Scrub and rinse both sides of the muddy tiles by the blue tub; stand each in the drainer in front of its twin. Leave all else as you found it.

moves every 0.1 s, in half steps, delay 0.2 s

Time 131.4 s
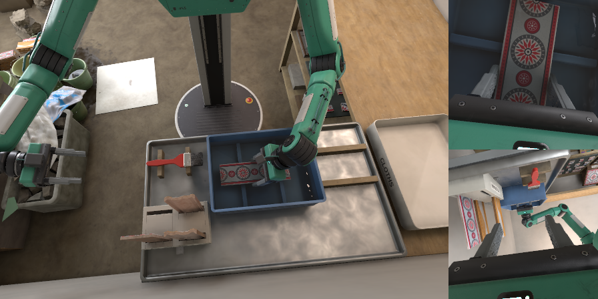C567 R394656305591541507492500600070e355643393 L518696311448585496492499600075e586660397

L548498506
L520498503
L488498500
L466496497
L456496498
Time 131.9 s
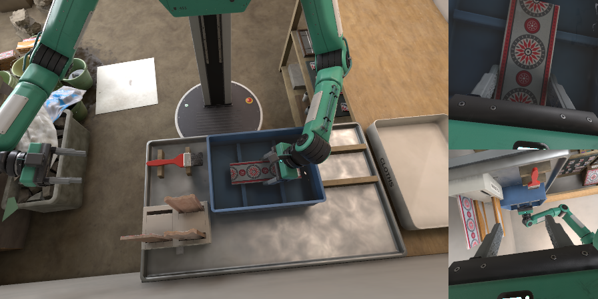C567 R394656305591542507492500600070e355643393 L527696312448585496492499600075e590659400

L468498499
hold
L520498503
L542498506
L546498506
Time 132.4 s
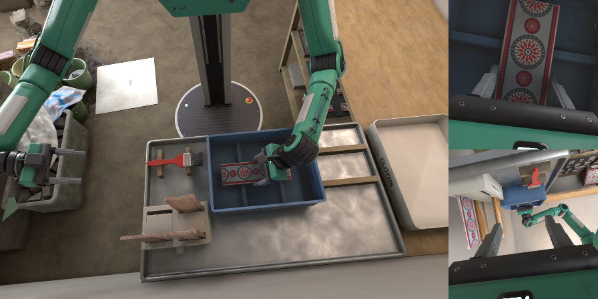C567 R394656305591541507492500600070e355643393 L520696311448585496492499600075e586660398

L536498505
L502498502
L468498499
L450496496
L454496496
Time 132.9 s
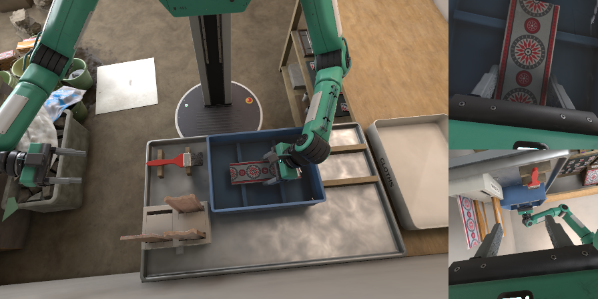C567 R394656305591542507492500600070e355643393 L526696312448585496492499600075e590659400

L486498501
L520498505e514492501
L544498506
L548498506
L530500505
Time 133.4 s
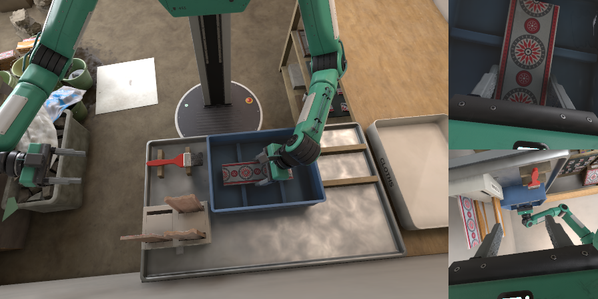C567 R394656305591542507492500600070e355643393 L522695311448585496492499600075e587660398

L504498504
L478498501
L460496498
L460498498
L474498499
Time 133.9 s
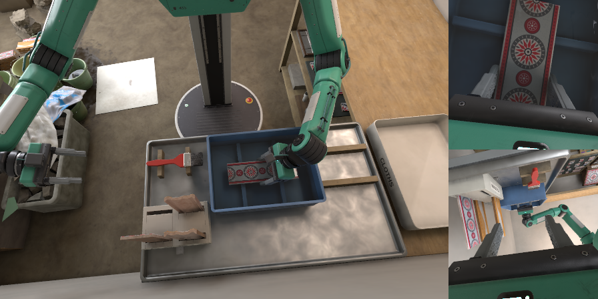C567 R394656305591542507492500600070e355642393 L524696312448585496492499600075e589659399

L506498502
L538498504
L554498508
L548498508
L514498503
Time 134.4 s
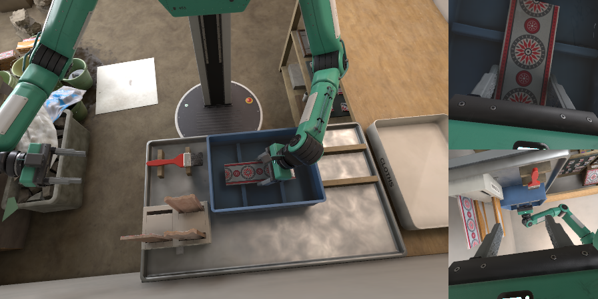C567 R394656305591542507492500600070e355642393 L524696311448585496492499600075e588659399

L482496499
R500498502 L472496497
L480498499
L490498502
hold
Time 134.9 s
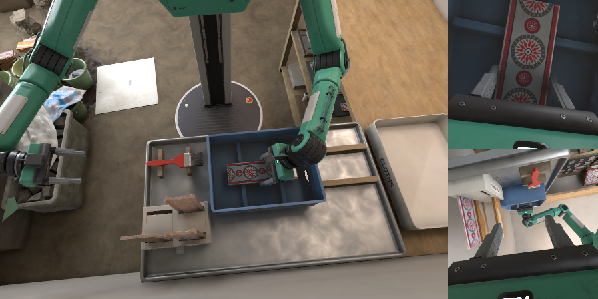C567 R394656305591542507492500600070e355642393 L524695311448585496492499600075e589659399

hold
hold
hold
hold
R504496502
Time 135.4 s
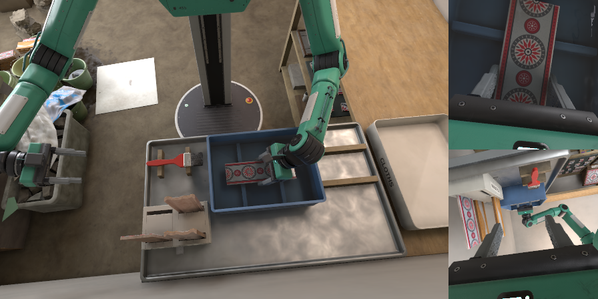C567 R394656305591542507492500600070e355642393 L524696312448585496492499600075e588659399

L504498502
hold
hold
hold
L500492502
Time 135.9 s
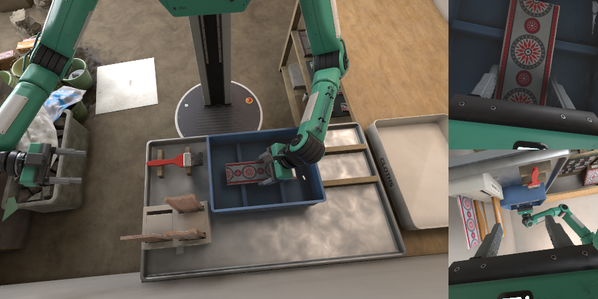C567 R394656305591542507492500600070e355642393 L524696312448585496492499600075e588659399

L500484502
L502472500
L502462502
L500450502496504494500
L496438500492510490500
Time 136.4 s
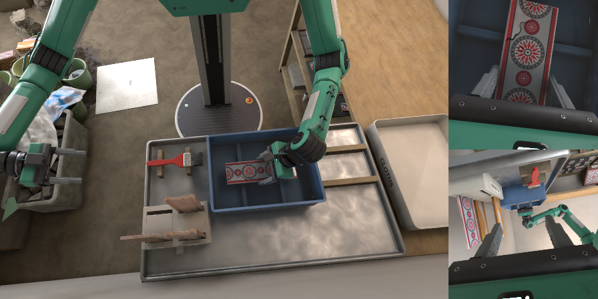C567 R394656305591542507492500600070e355642393 L524691311448585496491499600075e589659398

L492436500487516484500
L492440500483518481500
L492444500481520479500
L490444500481522477500
L490446500481522477500e506470462
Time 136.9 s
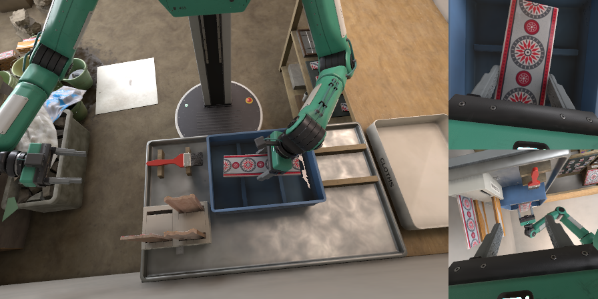C567 R394656305591542507492500600070e355643393 L522676311460591492504511599075e591654393

L488448498481520479500e504470462
L486452499481520479500
L482456499481522479500
L480460497481522479500
L478464495481520477500
